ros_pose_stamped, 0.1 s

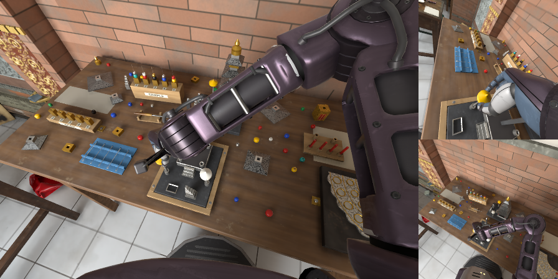R 334 154 909, -13 11 -99, 77 64 -3, 15, tips 13 20 105, 13 58 105, 6 37 54, -8 35 48, -18 35 44. Base. Head 7 56. Camera 122 7 1323, 56 6 -83, 11 -99 0
pose: {position: {x: 0.3338, y: 0.1536, z: 0.9085}, orientation: {x: -0.424, y: -0.902, z: -0.023, w: 0.081}}
gripper: {position: 0.0153}
thumb: {thumb_x: 0.0129, thumb_y: 0.0195, thumb_z: 0.1047}
index: {index_x: 0.0130, index_y: 0.0578, index_z: 0.1049}
middle: {middle_x: 0.0057, middle_y: 0.0370, middle_z: 0.0542}
ring: {ring_x: -0.0081, ring_y: 0.0353, ring_z: 0.0482}
little: {little_x: -0.0183, little_y: 0.0345, little_z: 0.0441}
base: {forward: 0.0000, left: 0.0000, turn_left: 0.000}
head: {pan: 0.114, tilt: 0.974}

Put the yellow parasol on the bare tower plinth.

pose: {position: {x: 0.3344, y: 0.1531, z: 0.9039}, orientation: {x: -0.424, y: -0.902, z: -0.023, w: 0.081}}
gripper: {position: 0.0005}
thumb: {thumb_x: 0.0137, thumb_y: 0.0265, thumb_z: 0.1033}
index: {index_x: 0.0137, index_y: 0.0512, index_z: 0.1036}
middle: {middle_x: 0.0057, middle_y: 0.0370, middle_z: 0.0541}
ring: {ring_x: -0.0081, ring_y: 0.0354, ring_z: 0.0480}
little: {little_x: -0.0181, little_y: 0.0346, little_z: 0.0442}
head: {pan: 0.112, tilt: 0.974}
